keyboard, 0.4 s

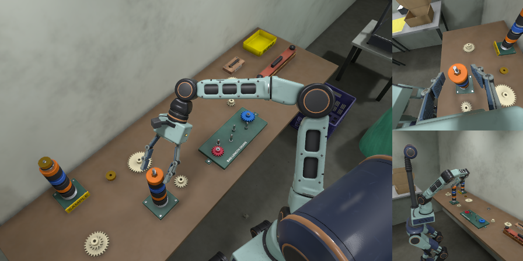R -121 836 455, -37 73 -57, -84 0 54, 78. Base. Camera 1071, 1 80 59, 100 -1 0

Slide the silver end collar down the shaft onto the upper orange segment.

> d16 r3 w67 e2
